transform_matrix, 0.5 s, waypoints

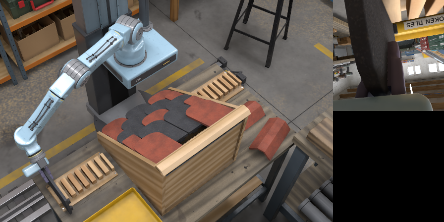R 386 -665 89, 71 -1 -70, 1 100 0, 11. Base. Camera 1329 -859 1723, -44 39 -81, 64 77 2
matrix: -0.705 0.012 0.709 0.386 0.008 1.000 -0.010 -0.665 -0.709 -0.002 -0.705 0.089; gripper: 0.011
base: 0.000 0.000 0.000

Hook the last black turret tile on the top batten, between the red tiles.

matrix: -0.659 0.015 0.752 0.383 -0.014 0.999 -0.032 -0.653 -0.752 -0.032 -0.659 0.160; gripper: 0.000
